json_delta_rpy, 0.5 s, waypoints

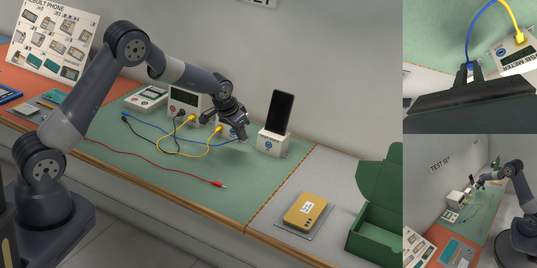R 587 -369 82, 41 -28 -87, 56 83 0, 16. Base. Camera -783 -755 910, 80 31 -51, 39 -92 7

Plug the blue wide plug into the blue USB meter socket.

{"arm": {"position": {"x": 7.9, "y": 18.8, "z": 4.5}, "rotation": {"roll": 0.0, "pitch": 0.0, "yaw": 21.5}, "grip": 0.00}, "base": {"forward": 0.1, "left": 0.0, "turn_left": 0.0}}
